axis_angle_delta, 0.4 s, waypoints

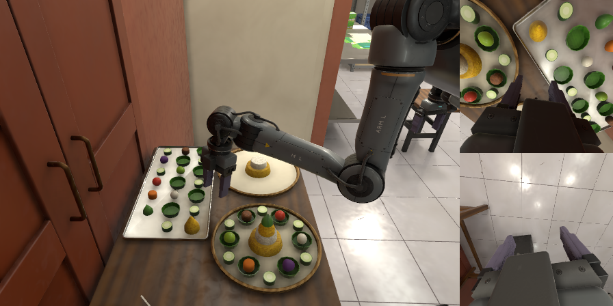R 418 -349 851, 0 0 -100, 0 -100 0, 94. L 202 588 890, -7 13 -99, 85 53 1, 55. Base. Camera -469 709 1462, 81 -20 -55, -24 -97 0

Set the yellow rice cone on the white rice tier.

right position: 0.0 0.0 0.0
left position: -6.7 8.2 -1.4; rotation: -0.65 -0.37 0.66 11.4
base: 0.0 0.0 0.0
